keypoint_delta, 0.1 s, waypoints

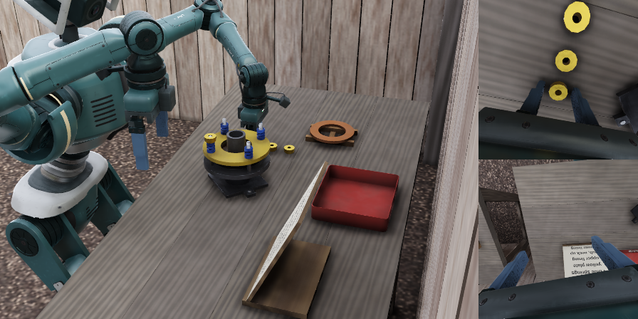R -169 549 980, -1 100 0, 18 1 98, 110. L 21 883 1578, 0 100 0, -33 0 -94, 46. Base. Camera 898, -1 51 86, 100 3 0

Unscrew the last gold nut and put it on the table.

R500500498501502503501498503 L500451500485500507516500492 B500500500
